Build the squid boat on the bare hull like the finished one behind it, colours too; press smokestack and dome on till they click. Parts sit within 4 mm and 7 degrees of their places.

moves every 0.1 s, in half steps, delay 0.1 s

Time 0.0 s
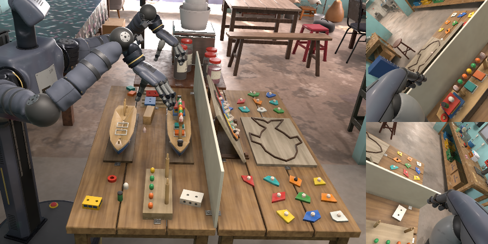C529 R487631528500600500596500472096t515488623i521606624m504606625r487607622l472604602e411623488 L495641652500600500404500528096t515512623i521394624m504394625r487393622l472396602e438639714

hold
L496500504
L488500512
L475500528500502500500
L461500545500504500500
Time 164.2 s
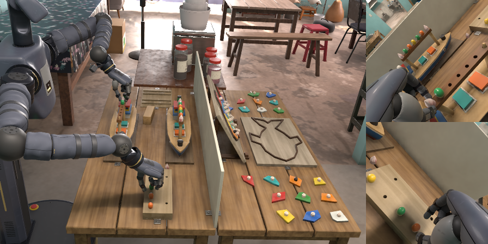C529 R486706511500600500596500528016t515525624i516568626m507543574r490540566l479539560e393640470 L447682635505600500403505523003t516466624i516441625m507455563r490457556l478458551e411620721

hold
hold
R500508500t500501500 L500500500t501492497i501509497
R500518502 L500498500t499500500i500501500
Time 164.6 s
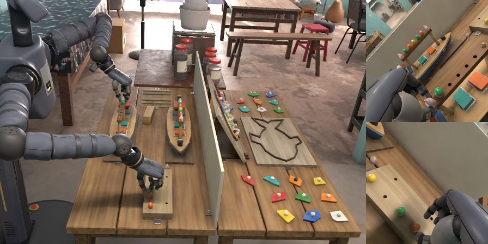C529 R486706511500600500596500528016t515525624i516568626m507543574r490540566l479539560e393640470 L447682635505600500403505523003t517465624i516440626m507455563r490457556l478458551e411620721

R500528502 Lt500501500i500499500
R500532500t500503501i500495500 L500498500t500502500i500497500
R500528500t500504501i500494500 L500492500t501503500i500496500
R500522500t500504500i500494500 L500482500t500506500i499494500m500500502r500501502l500501501
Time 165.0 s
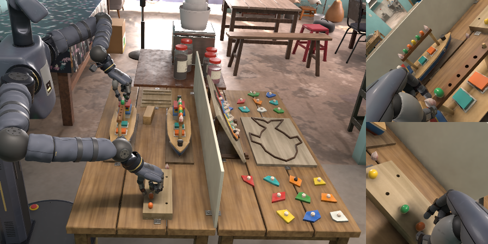C529 R487712511500600500596500528013t515527625i516566626m507543574r490540566l479539560e394642471 L447682635505600500403505523007t517468624i516437626m507455563r490457556l478458551e411620721

R500512500t500506500i500493500 L500464500t499505500m500499504r500503503l501502505
Rt500506500i501494500 L500448506i499498499m500500506r500501505l500501503e480466506
Rt500505500i501493500 L499448532500506502500t499509500i500492499m500501507r500501503l501502505
Rt500504498i501494498 L497456562500512502500t499517500i500484500l501501504
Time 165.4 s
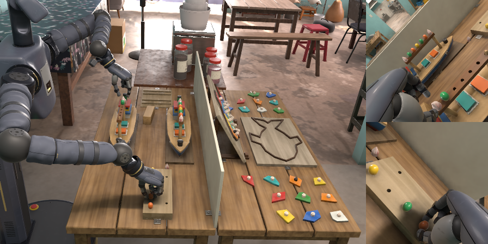C529 R487714511500600500596500528006t515531625i516560626m507544574r490540566l479539560e395642471 L447675636506600500403505523015t516473624i515432626m507455567r490459559l478460554e409616721

Rt501511496i502488495m500500498r500500498l500500498 L498470584500514502500t499521500i500480500m500501504r500499504
R498498502t502517494i503482492m500500497r500500497 L498480596500516502500m500501503r500499504l500500502
R500490500t502517494i503482493m500500497r500500497l501500497 L498484598502518502500
R498478500m500500497r500500497 L496484596502518504500r500501501l500500501
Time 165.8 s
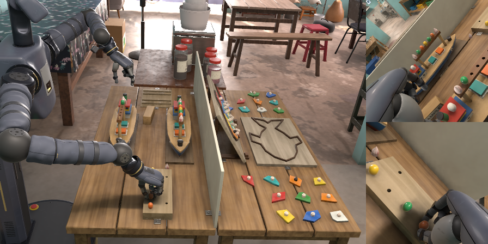C529 R487714511500600500596500528004t515533624i517559626m507544572r490540564l479539558e395642471 L446667652504600500406504533044t515493624i515413625m507457573r490458564l479461559e388620735

R496460506m500500497r500500497l501501497 L496484596500518504500r500501501
R494446516m500500497r500500497 L498486598500518502500
R485446544m500500497r500500497l500500498 L498488596502518502500r500501501
R475456572m500500497r500500497l500500498 L498488592502518502500
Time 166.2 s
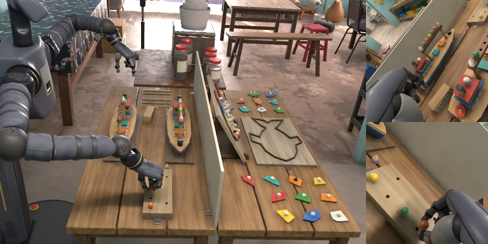C529 R485704514500600500596500528003t515533624i517559626m507544568r490540560l479540555e393640470 L445664676502600499412502547047t515496624i515411625m507457574r490459565l478461559e364630743

R472466587 L497494578502514502500
R468470591m500500497r500501498l500501498e522492506 L499502558502512502500
R468468591502500498500e528492509 L501510532
R470468591e536494513 L500516512
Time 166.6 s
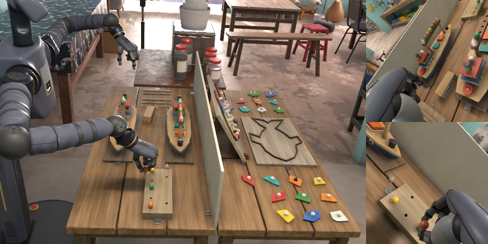C529 R480697530500600500596500528003t515533624i518559626m507544565r490540558l479540553e396639471 L445663691500600500416500555047t515496624i515411625m507457574r490460566l479461559e358633743

R468470591t503516495m500501499r499501499l500501499e544496517 L500512504
R468468593
R468468593
R468470591r500501499
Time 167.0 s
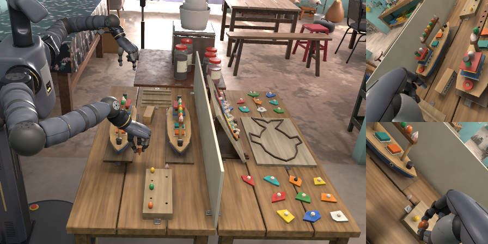C529 R472690551501600500596499528004t516533624i518559626m507545563r490541557l478541551e405638475 L445665693500600500417500556047t515496624i515411625m507457574r490460566l479461559e357634743

R468470591
R468468591500498500500
R468468593e575478561
R468470593500500500500
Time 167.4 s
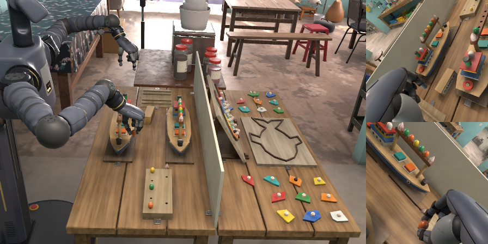C529 R465683571501600500596498529004t516533624i518559626m507545563r490542556l478542551e420637485 L445665693500600500417500556047t515496624i515411625m507457574r490460566l479461559e357634743

R468470591
R468468591
R468468591t504517494r500501500
R468468593502500498500
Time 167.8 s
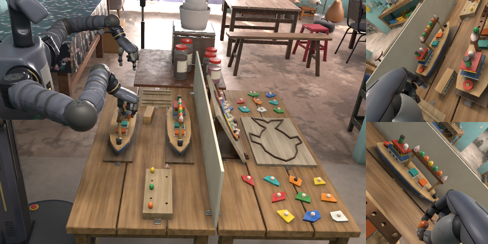C529 R458677591502600500596498529004t516533624i518559626m507545563r490542556l478542551e436632502 L445665693500600500417500556047t515496624i515411625m507457574r490460566l479461559e358634744

R468470593e546466603
R468470589
R470480581
R475492568
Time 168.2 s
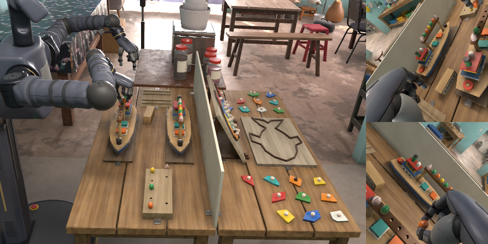C529 R451670611503600501596497529004t517533624i517559626m507545563r490543556l478542551e447625525 L445665693500600500417500556047t515496624i515411625m507457574r490460566l479461559e357634743

R485518542
R494542518
R498542504
R500526498
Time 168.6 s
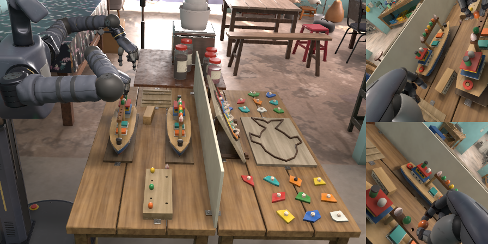C529 R447674622502600501596498529004t518533624i517559626m507545563r490543556l478542551e450628538 L445665693500600500417500556047t515496624i515411625m507457574r490460566l479461559e357634743

R500512498
hold
hold
hold
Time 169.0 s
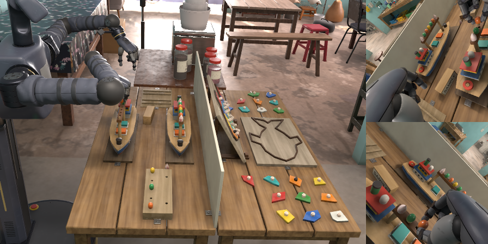C529 R447677622502600501596497529004t518533624i517559626m507545563r490543556l478542551e450629538 L445665693500600500417500556047t515496624i515411625m507457574r490460566l479461559e357634743

Rt501516495
R500502498500500498500
R500506498
R500510498
R502510498
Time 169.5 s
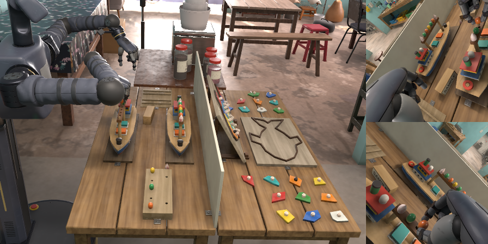C529 R447677621503600501596496529004t517533624i518559626m507545563r490543556l478542551e450629537 L445665693500600500417500556047t515496624i515411625m507457574r490460566l479461559e357634743

R502510498
R500510500
R498508500e500498500
R498508500
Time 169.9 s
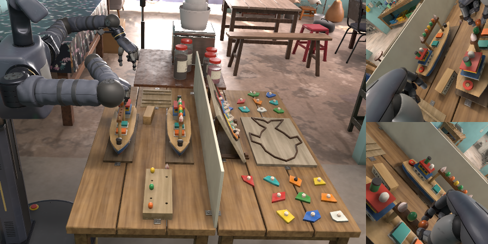C529 R447680621503600501596497529004t517533624i518559626m507545563r490543556l478542551e450631537 L445665693500600500417500556047t515496624i515411625m507457574r490460566l479461559e357634743

R500508500
R500508500
R500506500
R500502500
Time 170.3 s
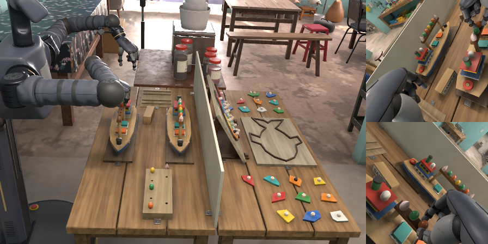C529 R447682621503600501596497529004t517533624i518559626m507545563r490543556l478542551e450631537 L445665693500600500417500556047t515496624i515411625m507457574r490460566l479461559e357634743

hold
hold
Rt501508498i500491497
R500498500t500501500i500499500
Rt500499500i500502500
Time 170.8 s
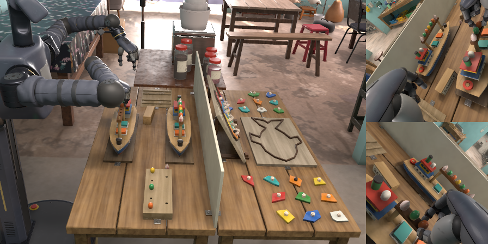C529 R447682621503600501596497529005t517532624i517559626m507545563r490543556l478542551e450631537 L445665693500600500417500556047t515496624i515411625m507457574r490460566l479461559e357634743

R500496500t500498500i500503500
R500490500t500496500i500503500
R500482498t500501500i500499500
R504464492t500494500i500507500m500499503r500499502l500499501
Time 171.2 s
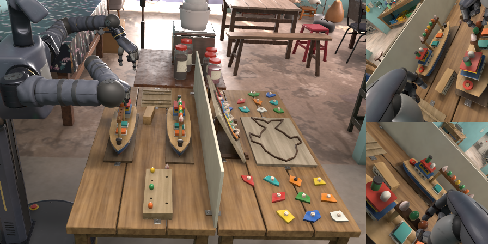C529 R447681621503600501596496529009t517530624i517562626m507545563r490543556l478542551e450630537 L445665693500600500417500556047t515496624i515411625m507457574r490460566l479461559e357634743

R510452482t499496500i499507500m500499507r500497504l501497503
R523476456m500498507r500498506l500498505
R537512427i499502500m500500506r500499503e478510410
R544530413500500502500t499499500i499500499m500500505r500500502l500500502e470522397
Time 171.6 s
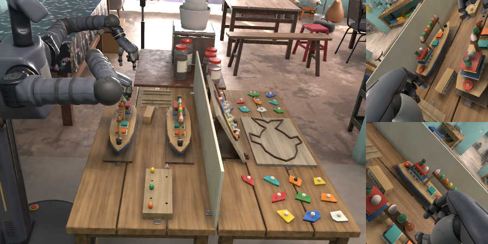C529 R450674617504600501596496529015t516525625i516569626m507543569r490540560l479539554e449627531 L445665693500600500417500556047t515496624i515411625m507457574r490460566l479461559e357634743

R544534411r500500502l501500502e462526397
R544536413e454524403
R544534415r500500502
R544534415498500502500r500500502l500500502
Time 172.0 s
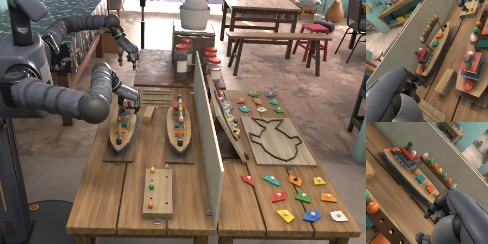C529 R460681597503600501596497529016t515525625i515569625m507543574r490540563l479539557e440632508 L445665692500600500417500556047t515496624i515411625m507457574r490460566l479461559e357633744

R544534413r500500502
R544534413r500500502
R544534413500500500500
R544534413
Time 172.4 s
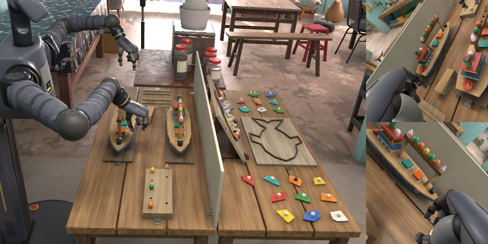C529 R470689578501600500596499529016t515525625i515569625m507543574r490540565l478539559e428637491 L445665693500600500417500556047t515496624i515411625m507457574r490460566l479461559e357634743

R544534415500500500500e449506459
R544534415500500502500e455502467
R542532419e459504471
R535536433e474504482
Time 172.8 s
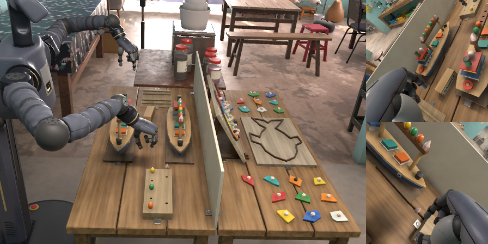C529 R480696559500600500596500529016t515525625i515569625m507543574r490540566l478539559e416639482 L445665693500600500417500556047t515496624i515411625m507457574r490460566l479461559e357634743

R525538452e484506490
R514530476e494512498
R504522492e500510502
R500514500
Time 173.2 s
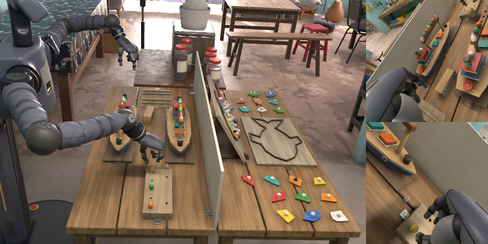C529 R486704548500600500596500529016t515525625i515569625m507543574r490540566l478539559e412641479 L445665693500600500417500556047t515496624i515411625m507457574r490460566l479461559e357634743

hold
hold
hold
R498506500t500503500i500498500
R498516500t500509498i500493499m500500499r500500498l501500499
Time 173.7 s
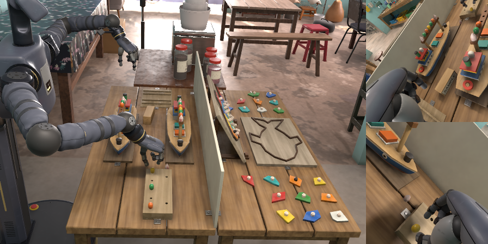C529 R486706548500600500596500529016t515525625i515569625m507543574r490540566l478539559e412642479 L445665693500600500417500556047t515496624i515411625m507457574r490460566l479461559e357633744

R498528502t500504499i500498499m499500500r499500500l501500500
R500532502t500503500i500498500r500500501
R500528500t500501501i500499501r500500501l500500501
R500520500
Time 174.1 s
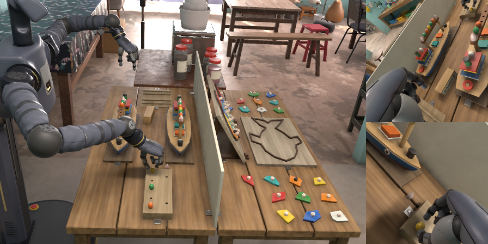C529 R485711549500600500596500529009t515530624i516565624m506543574r490540566l479539559e413644480 L445665693500600500417500556047t515496624i515411625m507457574r490460566l479461559e357633744

R498512500t500503500i500496500
Rt500504500i500495500
Rt500504500i500495500
Rt500502499i500498499
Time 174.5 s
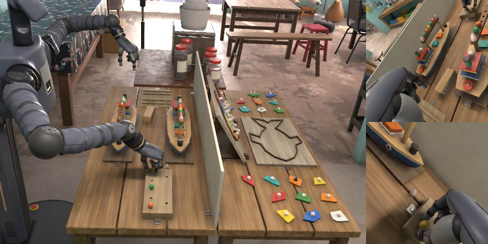C529 R485714549500600500596500529005t515533624i516562626m506543574r490540566l479539560e413645480 L445665693500600500417500556047t515496624i515411625m507457574r490460566l479461559e357633744

Rt500508497i501492497m500500499r500500498l500500498
R500498500t501514495i502486495m501500497r500500497l501500497
R500490500t502516494i503484494r500500497
R500478500t502516495m500500497r500500497l501501497
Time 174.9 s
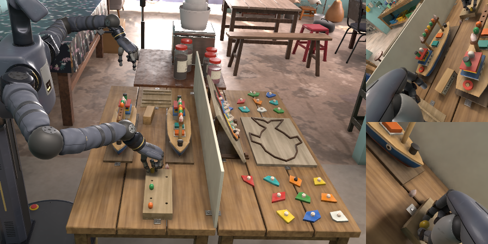C529 R485714549500600500596500529003t515534624i516561625m506543573r490540564l479539558e413645480 L445665693500600500417500556047t515496624i515411625m507457574r490460566l479461559e357633744

R500458500m500500497r500500497
R498440504m500500497r500500497l500500498
R488432520m500500497r500500497l500500498
R477434540e514476508
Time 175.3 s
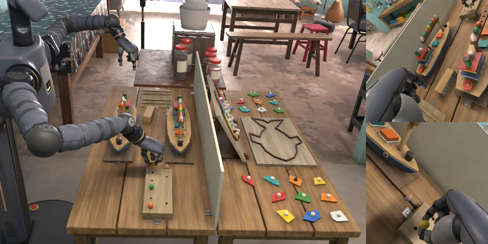C529 R485703549500600500596500529002t515534624i516560625m507543568r490540560l479540555e412641479 L445665693500600500417500556047t515496624i515411625m507457574r490460566l479461559e357633744

R465446563m500500497r500501497l500501498
R455460577 L500500500
R452466583m500500497l500501498
R452466585500500498500m500501498r499501499
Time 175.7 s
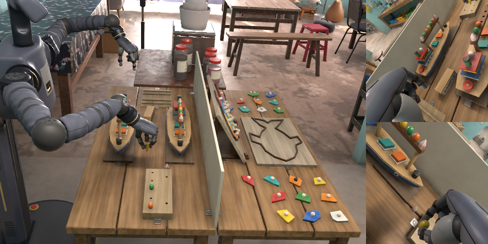C529 R476692564501600500596499529002t515534624i516560625m507543565r490541557l479540552e419638484 L445665693500600500417500556047t515496624i515411625m507457574r490460566l479461559e357634743

R452466585e555484549
R454466585e559476559
R452468585m500501499r500501499l500501499
R452466585500500500500
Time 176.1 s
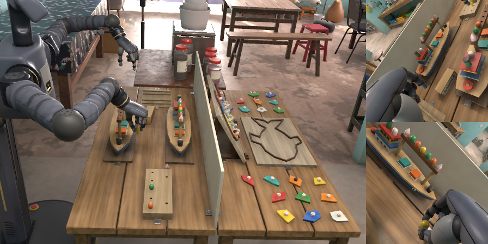C529 R466685582502600500596498529003t515534624i516560625m507544563r490542557l478541551e432634496 L445665692500600500417500556047t515496624i515411625m507457574r490460566l479461559e357634744

R454464585
R452468585
R452468583e546468597
R454470581502500498500
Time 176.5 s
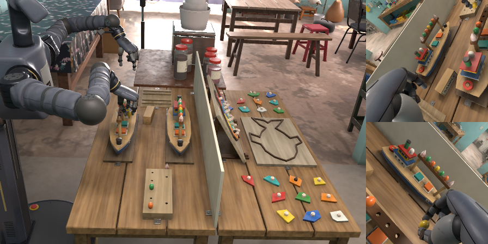C529 R456678599502600500596498529003t515534624i516560625m507545563r490542556l478542551e441631511 L445665692500600500417500556047t515496624i515411625m507457574r490460566l479461559e357634744

R461482569
R469496553
R483510528
R494518508
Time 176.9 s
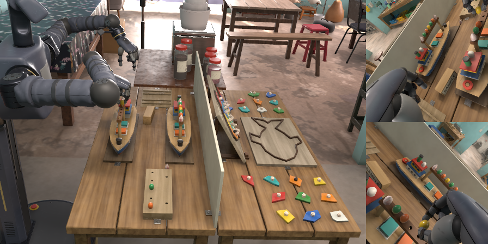C529 R447674615503600501596497528003t515534624i516560625m507545563r490542556l478542551e448627531 L445665693500600500417500556047t515496624i515411625m507457574r490460566l479461559e358634744

hold
R500504498
hold
Rt503516495r500501500
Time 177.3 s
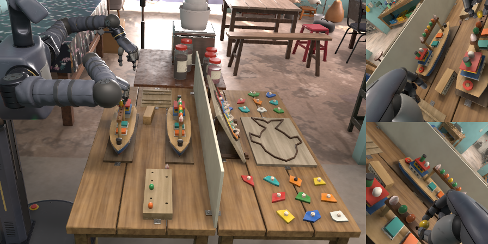C529 R447677615503600501596497529003t515534624i516560625m507545563r490542556l478542551e449628531 L445665692500600500417500556047t515496624i515411625m507457574r490460566l479461559e358634744

hold
R500504500498500500500
R500508500498500502500
R500510500
